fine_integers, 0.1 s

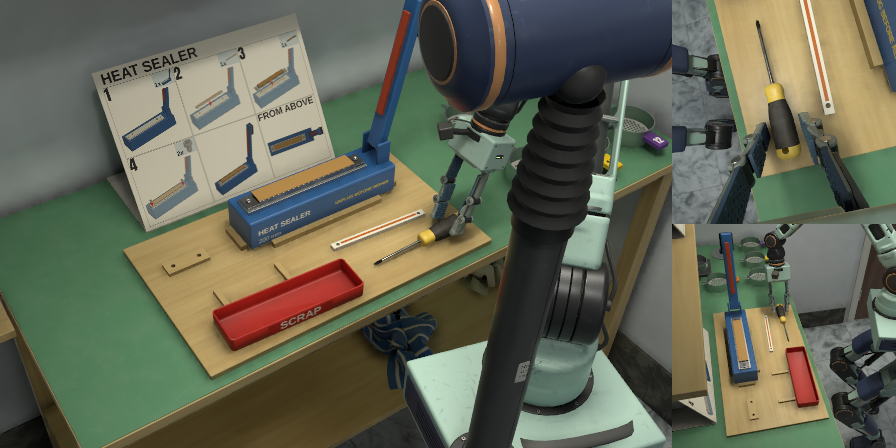R 460 -77 802, -10 33 -94, 97 25 -1, 43. Camera -561 508 1806, 70 -25 -66, -32 -95 2
46033,-7735,80153,-17420,-22451,-2906,4260

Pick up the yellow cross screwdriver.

45823,-7445,79053,-17440,-22510,-2990,4261
